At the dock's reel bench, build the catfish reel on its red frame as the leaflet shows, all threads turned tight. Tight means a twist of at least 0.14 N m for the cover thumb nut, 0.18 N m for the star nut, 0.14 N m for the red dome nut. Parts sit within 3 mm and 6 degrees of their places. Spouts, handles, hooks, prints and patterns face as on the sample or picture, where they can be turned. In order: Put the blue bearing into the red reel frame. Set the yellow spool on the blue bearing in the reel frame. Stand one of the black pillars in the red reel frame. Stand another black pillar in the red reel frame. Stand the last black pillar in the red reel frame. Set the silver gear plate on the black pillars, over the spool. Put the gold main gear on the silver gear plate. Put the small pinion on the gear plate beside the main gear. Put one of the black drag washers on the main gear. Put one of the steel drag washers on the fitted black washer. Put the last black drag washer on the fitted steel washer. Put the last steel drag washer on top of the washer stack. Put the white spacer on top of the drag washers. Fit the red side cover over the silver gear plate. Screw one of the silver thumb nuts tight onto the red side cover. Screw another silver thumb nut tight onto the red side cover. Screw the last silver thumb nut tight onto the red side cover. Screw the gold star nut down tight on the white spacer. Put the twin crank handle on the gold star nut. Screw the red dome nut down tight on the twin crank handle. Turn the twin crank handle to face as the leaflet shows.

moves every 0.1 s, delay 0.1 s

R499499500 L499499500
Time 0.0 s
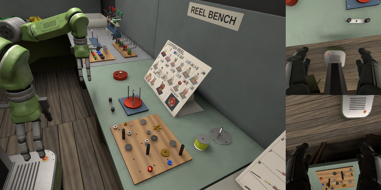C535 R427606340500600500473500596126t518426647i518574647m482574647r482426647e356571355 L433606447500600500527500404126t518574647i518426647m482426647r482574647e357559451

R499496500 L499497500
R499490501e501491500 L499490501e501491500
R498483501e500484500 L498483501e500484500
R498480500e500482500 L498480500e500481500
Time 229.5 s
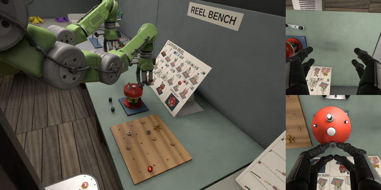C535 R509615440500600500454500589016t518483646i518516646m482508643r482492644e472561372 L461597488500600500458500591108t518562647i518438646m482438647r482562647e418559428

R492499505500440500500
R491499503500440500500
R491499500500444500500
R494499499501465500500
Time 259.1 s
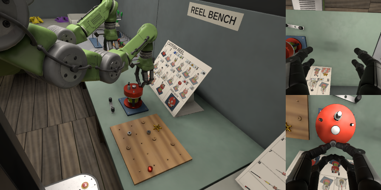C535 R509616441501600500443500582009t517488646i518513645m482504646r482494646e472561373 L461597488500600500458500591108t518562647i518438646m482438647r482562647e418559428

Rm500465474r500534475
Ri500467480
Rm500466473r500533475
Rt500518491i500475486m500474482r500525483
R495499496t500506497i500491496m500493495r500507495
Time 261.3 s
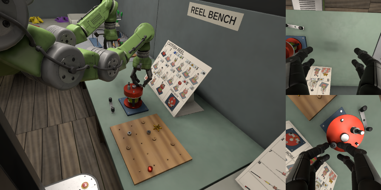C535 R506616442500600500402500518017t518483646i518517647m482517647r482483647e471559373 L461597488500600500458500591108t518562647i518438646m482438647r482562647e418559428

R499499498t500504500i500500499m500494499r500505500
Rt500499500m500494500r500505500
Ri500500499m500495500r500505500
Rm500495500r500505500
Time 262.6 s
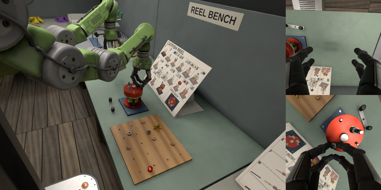C535 R506616442500600500403500523011t518486646i518513646m482504646r482495646e471560373 L461597488500600500458500591108t518562647i518438646m482438647r482562647e418559428

R503498499500519500500t500516493
R503498498500520499500t500515493i500477489m500476486r500524486
R503498497501520499500t500511496i500483493m500481490r500518491
R502499497501520500500
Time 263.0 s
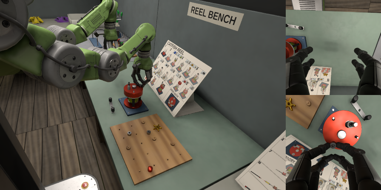C535 R507616442500600500413500550011t518486646i518513646m482504646r482494646e472560373 L461597488500600500458500591108t518562647i518438646m482438647r482562647e418559428

R502499497500520500500t501512495i500482492m500480489r500520490
R502499496500520500500t501514494i500479491m500478488r500522488
R502499496500520500500t501517492i500476488m500474485r500526485
R501499496500518500500t501519491i500472486m500471482r500529482
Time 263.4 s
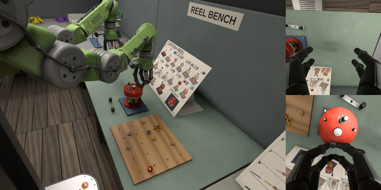C535 R508616441500600500432500573012t517486646i518514646m482505646r482494646e472560373 L461597488500600500458500591108t518562647i518438646m482438647r482562647e418559428

R499499496500511500500t501521489i500469483m500468479r500532479
Rt501524487i499466480m500465475r500535475
Rt501525486i499464478m500463473r500537473
Ri499464478
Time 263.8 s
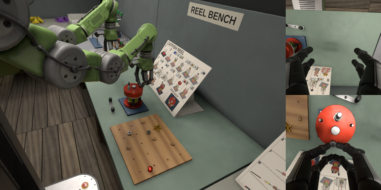C535 R509616441501600500442500582010t517487645i518513646m482504646r482495646e472561372 L461597488500600500458500591108t518562647i518438646m482438647r482562647e418559428

Rt501519491i499472485m500471482r500529482
R497497497t501506497i500490496m500489495r500511495
R497496497t500499500i500501500m500501500r500499500
R497494497t500499500i500501500m500501500r500499500
R498494498t500499500i500501500m500501500r500499500
R499496498t500498500i500501500m500502500r500499500
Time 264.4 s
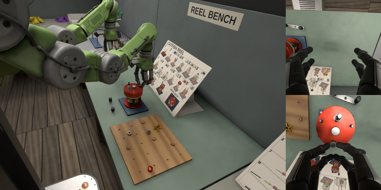C535 R509615441500600500442500582014t517485646i518515646m482506647r482493647e472561372 L461597488500600500458500591108t518562647i518438646m482438647r482562647e418559428

Rt501493500i500506500m500509499r500491499
Ri500505500m500513499r500488499
Rt501497501i500503500m500511500r500490500
R499498499t501501501
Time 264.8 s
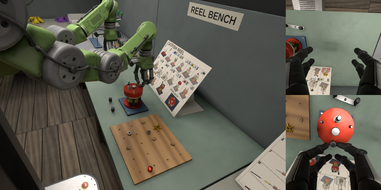C535 R508614441500600500442500582023t518480646i518519646m482513646r482486646e472561372 L461597488500600500458500591108t518562647i518438646m482438647r482562647e418559428

R499492498
R499483498t500501500r500499500
R499471497500498500500m500501500r500499500
R497466493500494500500
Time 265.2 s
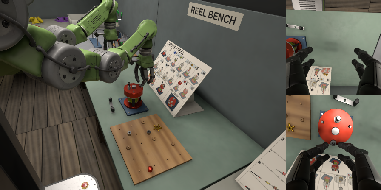C535 R508611441500600500442500582023t518480647i518520646m482519647r482481646e472560373 L461597488500600500458500591108t518562647i518438646m482438647r482562647e418559428

R494478484500483500500
R491494475499471500500
R489505469499465500500
R488510468500464501500
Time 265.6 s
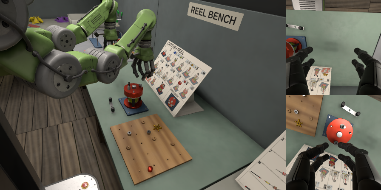C535 R506602435501600500424500565023t518480646i518520646m482520647r482480646e471560369 L461597488500600500458500591108t518562647i518438646m482438647r482562647e418559428

R488513468499464501500
R488514468499464500500
R488515467499465500500
R488515466500465500500
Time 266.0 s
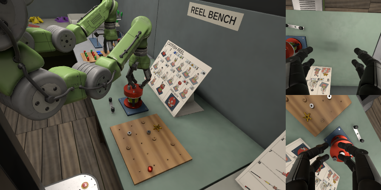C535 R502607422500600501402500517023t518480646i518520646m482520647r482480646e465566357 L461597488500600500458500591108t518562647i518438646m482438647r482562647e418559429

R488515466500465500500
R488516465499465500500
R488516464499465500500
R488515464499465500500
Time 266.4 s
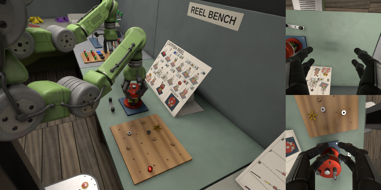C535 R497613407500600501406501466023t518480646i518520646m482520647r482480646e459572343 L461597488500600500458500591108t518562647i518438646m482438647r482562647e418559429

R489516464500465500500
R490517463500465500500
R490518464499466500500
R491519466499468500500
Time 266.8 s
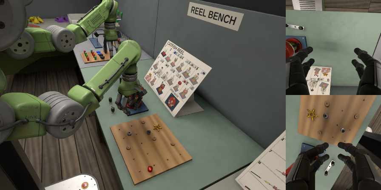C535 R493621392500600501436501423023t518480646i518520646m482520647r482480646e451575328 L461597488500600500458500591108t518562647i518438646m482438647r482562647e418559429

R494520473500475500500
R496517482500484500500
R497510491500492500500
R499504497
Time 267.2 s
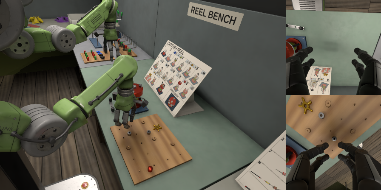C535 R490628380500600500468501405023t518480646i518520646m482520647r482480646e445577319 L461597488500600500458500591108t518562647i518438646m482438647r482562647e418559429

hold
hold
R499509499
R499518499
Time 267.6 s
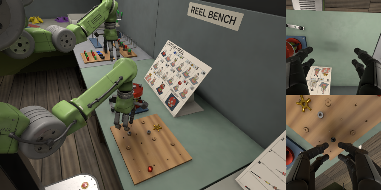C535 R490630380500600500471500404023t518480646i518520646m482520647r482480646e444578318 L461597488500600500458500591108t518562647i518438646m482438647r482562647e418559429

R500522499
R500520499500500500500
R499517499
R499511499
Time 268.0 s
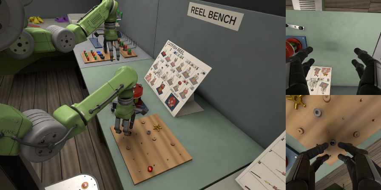C535 R490638380500600500471500404023t518480646i518520646m482520647r482480646e444581318 L461597488500600500458500591108t518562647i518438646m482438647r482562647e418559429

R499505499
hold
R500500499
hold
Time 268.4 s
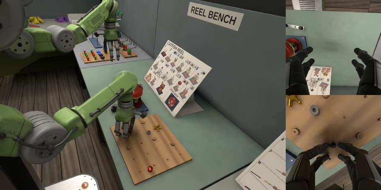C535 R490642380500600500471500404023t518480646i518520646m482520647r482480646e444582318 L461597488500600500458500591108t518562647i518438646m482438647r482562647e418559429

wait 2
R499499499500501500500t500505500i500496500m500495500r500505500
hold
Rt500505500i500496500m500495500
R500500499500499500500t500504500i500496500m500495500r500505500
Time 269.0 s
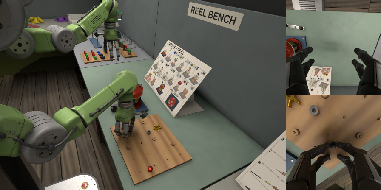C535 R490641380500600500470500405016t518484647i518517646m482516647r482484647e444582318 L461597488500600500458500591108t518562647i518438646m482438647r482562647e418559429

Rt500501499i500498499m500498499r500502499
Rt500504498i500493497m500494497r500506497
Rt500508496i500488495m500490495r500510495
R499498499t500509497i500488496m500490496r500510496
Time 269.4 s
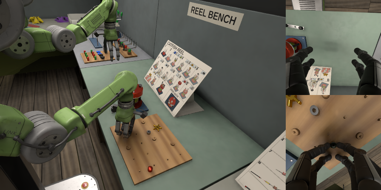C535 R490642380500600500471500404014t518485646i518515646m482511645r482489645e444582318 L461597488500600500458500591108t518562647i518438646m482438647r482562647e418559429

R499493499i500488496
R499487499
R499478500
R500470503
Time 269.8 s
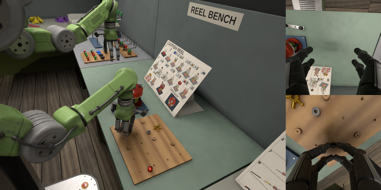C535 R490638380500600500471500404012t518486646i518515646m482506643r482494643e444581318 L461597488500600500458500591108t518562647i518438646m482438647r482562647e418559429

R499465516
R497464530500501500500
R497466541
R497469546500501500500
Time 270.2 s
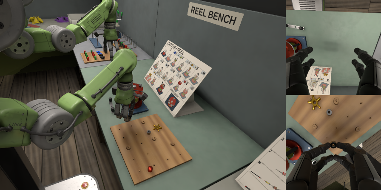C535 R489623389500600500470500405012t518486646i518515646m482506643r482494643e447576323 L461597488500600500458500591108t518562647i518438646m482438647r482562647e418559429

R496471548500501500500
R496473548500501500500
R496473548501501500500
R496473548501502500500
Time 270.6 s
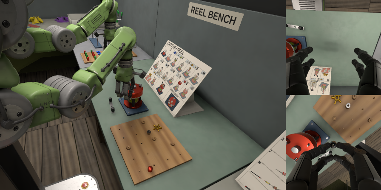C535 R488611410500600499468499405012t518486646i518515646m482506643r482494643e454569341 L461597488500600500458500591108t518562647i518438646m482438647r482562647e418559429

R496475549
R496480550501501500500
R496493547501501500500
R497507541
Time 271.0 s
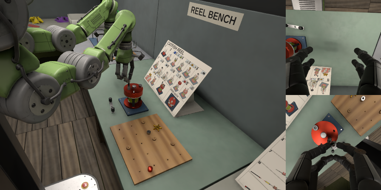C535 R486602432500600499466499406012t518486646i518515646m482506643r482494643e459559360 L461597488500600500458500591108t518562647i518438646m482438647r482562647e418559429

R498519526502501500500
R499523511
R500516501
R500505498
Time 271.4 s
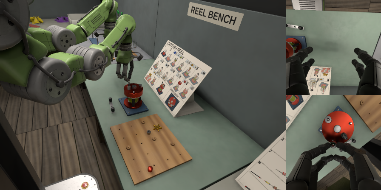C535 R485610443500600499465499406012t518486646i518515646m482506643r482494643e460558370 L461597488500600500458500591108t518562647i518438646m482438647r482562647e418559428

hold
hold
R500503499
R500506499
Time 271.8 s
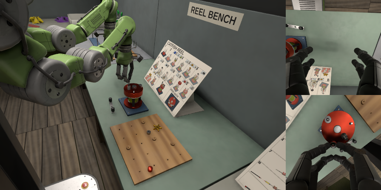C535 R485610442500600500465500406012t518486646i518515646m482506643r482494643e460559370 L461597488500600500458500591108t518562647i518438646m482438647r482562647e418559428

R500507499
R500506499
R500506498
R499506498
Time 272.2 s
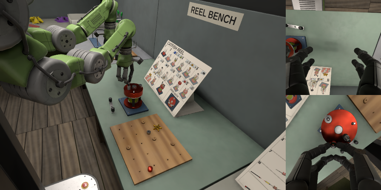C535 R485613443500600500465500406012t518486646i518515646m482506643r482494643e460560370 L461597488500600500458500591108t518562647i518438646m482438647r482562647e418559428

hold
hold
hold
R500499499500508500500
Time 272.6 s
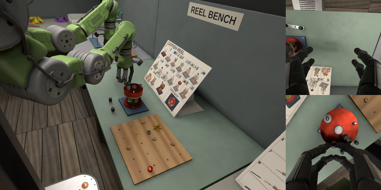C535 R485615442500600500465500406012t518486646i518515646m482506643r482494643e460561369 L461597488500600500458500591108t518562647i518438646m482438647r482562647e418559428

R501499501500518500500
R503500503500533500500
R505499504500547500500
R506499504500554500500
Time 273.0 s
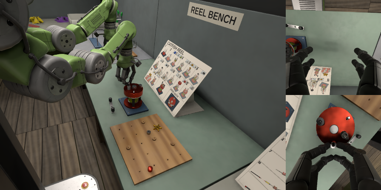C535 R486615444500600500434500425012t518486646i518515646m482506643r482494643e461561371 L461597488500600500458500591108t518562647i518438646m482438647r482562647e418559428

R507500503500555500500
R508499501500555500500
R508499499500555500500
R508500497500556499500
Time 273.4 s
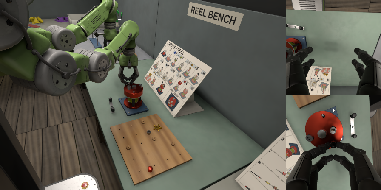C535 R489615445500600500400500496012t518486646i518515646m482506643r482494643e463561373 L461597488500600500458500591108t518562647i518438646m482438647r482562647e418559428

R508499495500556499500
R507499494500555500500
R505500493501551500500
R503499495500533500500
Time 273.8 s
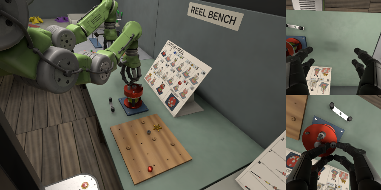C535 R492615444500600500429500571012t518486646i518515646m482506643r482494643e464563373 L461597488500600500458500591108t518562647i518438646m482438647r482562647e418559428

R501499497500512500500
hold
hold
R499499499500498500500t500507497i500491497m500497499r500503499
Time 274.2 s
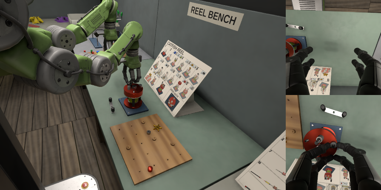C535 R493615443500600500444500583012t518486646i518515646m482506643r482494643e464564372 L461597488500600500458500591108t518562647i518438646m482438647r482562647e418559428

R499500500500493500500t500502499i500497499m500499500r500501500
R496500502500473500500t500499500i500501500m500501500r500499500
R494499503500453500500t500499500m500501500r500499500
R492499503500444500500t500498500i500502500m500502500r500498500
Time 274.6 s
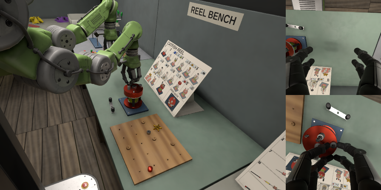C535 R492615444500600500424500565015t518485646i518516646m482507644r482493644e464563373 L461597488500600500458500591108t518562647i518438646m482438647r482562647e418559428

R490500502500442500500t500499500
R490499500501442500500
R490499497501442500500i500499500m500503500r500498500
R491499496500442500500
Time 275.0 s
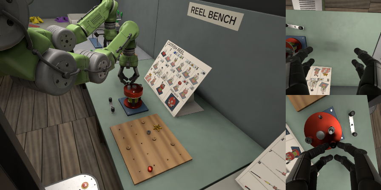C535 R488615445500600500401500485018t518484647i518517646m482509644r482491644e463562373 L461597488500600500458500591108t518562647i518438646m482438647r482562647e418559428

R492499494500442500500m500503501r500497501
R493499493500442500500
R494500492500446500500
R496499494500466500500
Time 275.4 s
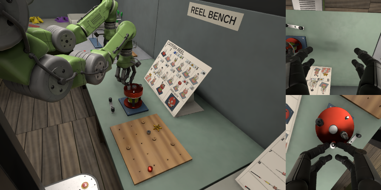C535 R485615443500600500447500415017t518483647i518517646m482512644r482489644e461562371 L461597488500600500458500591108t518562647i518438646m482438647r482562647e418559428

R498499496500487500500
hold
hold
R500499499500502500500i500498500m500502502r500498502
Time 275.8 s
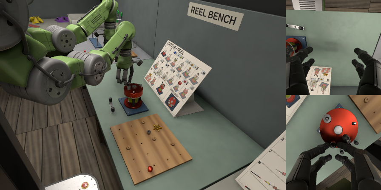C535 R485615442500600500466500406017t518483647i518517646m482512645r482488644e460562369 L461597488500600500458500591108t518562647i518438646m482438647r482562647e418559428

R500499500500508500500t500503499i500496499m500500501r500500501e501493502 Le501501501
R502499502500527500500t500511496i500485494m500488496r500511496
R504499505500547500500t500519491i500474487m500476488r500524488
R506499505500556500500t501521490i500471485m500475486r500525486
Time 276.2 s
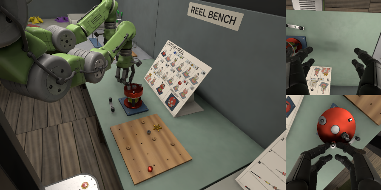C535 R485615443500600500441500419013t518485646i518514646m482507644r482493644e460560370 L461597488500600500458500591108t518562647i518438646m482438647r482562647e418559429

R507499504500558499500t501518491i500474487m500483490r500517490
R508499502501558499500t500517493i500476489m500484492r500516492
R509498500501558500500t500516493i500477489m500486493r500514493
R509499498500558500500t500515494i500478490m500487494r500513494
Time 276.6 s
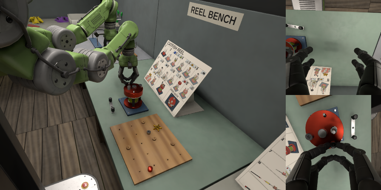C535 R489615445500600500400500491011t518486646i518514646m482505643r482495643e462561373 L461597488500600500458500591108t518562647i518438646m482438647r482562647e418559429

R508499496500558500500t500514494i500479490m500488494r500512494
R507499494500558500500t500513495i500481492m500489495r500511495
R506499493500555500500t500512495i500482493m500490496r500509496
R503499495500535500500i500483493m500491496r500508496
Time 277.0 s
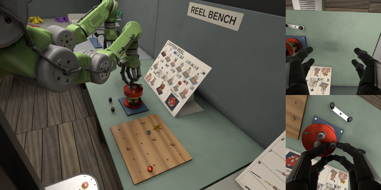C535 R492615444500600500428500570012t518486646i518514646m482506643r482495643e464562373 L461597488500600500458500591108t518562647i518438646m482438647r482562647e418559429

Rt500511496i500484494m500492497r500507497
Rt500510496i500486494m500494497r500506497
R500499499500500500500i500486495r500505498
Rt500509496i500488495m500496498r500504498
Rt500507498i500491497m500497499r500503499
